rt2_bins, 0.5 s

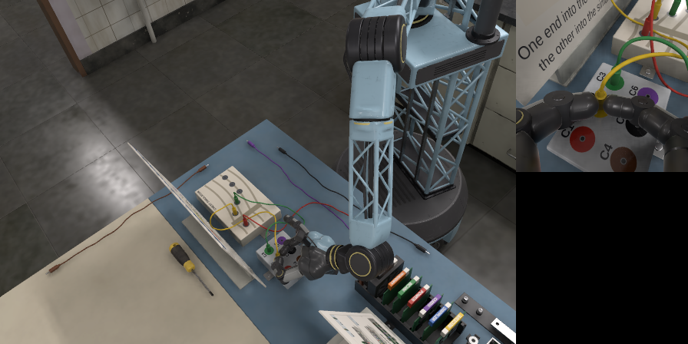R 692 481 64, 60 -61 -52, -72 -70 -1, 4, tips 0 -16 159, 30 102 174, 0 11 161, -30 104 173. Base. Camera 817 1086 1157, -12 -63 -77, -93 34 -13

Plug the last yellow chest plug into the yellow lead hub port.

0 128 128 128 128 128 128 223 128 115 133 128 143 117 128 147 136 128 137 120 128 128 128
